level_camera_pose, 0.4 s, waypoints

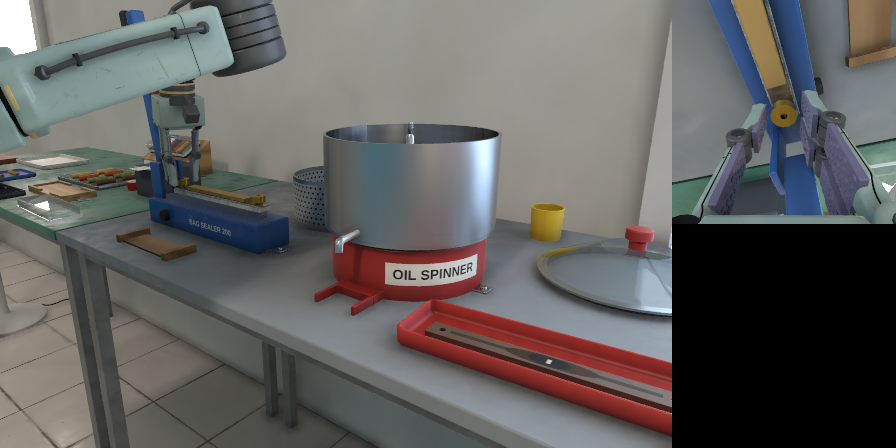R -301 184 983, -6 99 9, -84 0 -55, 31. Base. Camera 1048, 0 29 96, 100 2 0
R425546496494599509416500445031 B500500500

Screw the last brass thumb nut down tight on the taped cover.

R425546496489599501494500400031
